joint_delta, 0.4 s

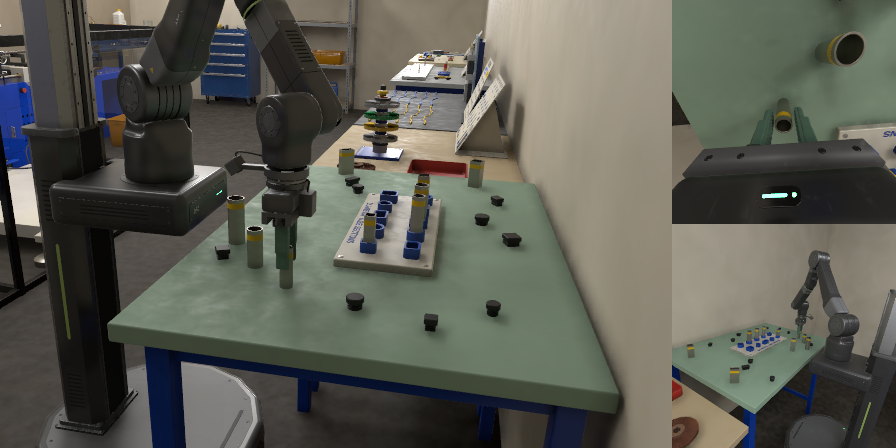R joints 33 48 91 0 41 -32, 430 -316 52, 0 1 -100, 2 100 1, 29. Torso joints 497. Base. Camera 664 -1194 431, -16 93 -33, 98 18 3

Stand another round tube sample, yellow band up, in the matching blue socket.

R494489503500508506471 B500500500
